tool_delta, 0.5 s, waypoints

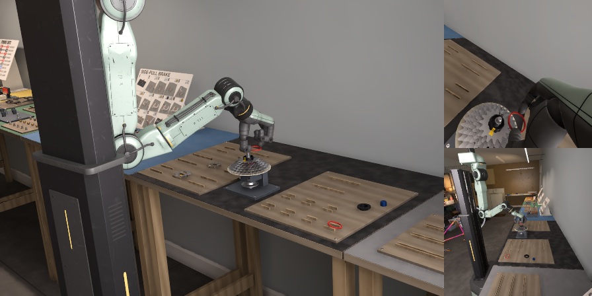R 66 550 1749, -2 99 12, 74 -6 67, 19, tips 23 29 129, 23 82 131, 8 53 79, -13 51 70. Base. Camera 691, -2 29 96, 100 8 0

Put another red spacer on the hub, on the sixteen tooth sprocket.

R530497526506495500485t500503498i501495498m500500500r500500500 B500500500
